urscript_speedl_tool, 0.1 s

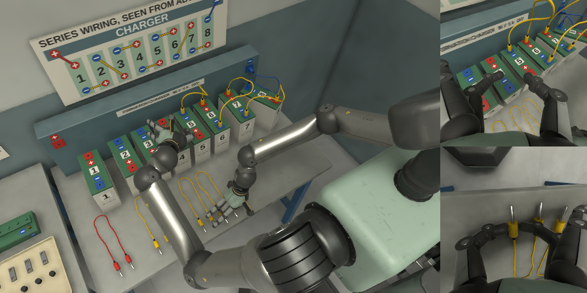R 73 1174 512, -15 98 -11, -81 -18 -56, 16, tips 0 -18 129, 23 100 132, 0 16 131, -23 99 132. L -126 886 684, 6 52 85, 99 6 -10, 34, tips 0 27 145, 23 -103 129, 0 -25 147, -23 -100 131. Base. Camera 1918, 2 82 57, 100 -2 0

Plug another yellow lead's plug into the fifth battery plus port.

speedl(in_tool([0.000, 0.000, 0.000, 0.00, 0.00, 0.00]), a=5) # right
rq_move(236) # right
set_thumb([0.000, 0.009, 0.000]) # right
set_index([0.000, 0.000, 0.000]) # right
set_middle([0.000, -0.012, 0.008]) # right
set_ring([0.000, 0.000, 0.000]) # right
speedl(in_tool([0.000, 0.000, 0.000, 0.00, 0.00, 0.00]), a=5) # left
rq_move(186) # left
set_thumb([0.000, 0.000, 0.000]) # left
set_index([0.000, 0.000, 0.000]) # left
set_middle([0.000, 0.000, 0.000]) # left
set_ring([0.000, 0.000, 0.000]) # left
set_base([0.000, 0.000, 0.00])
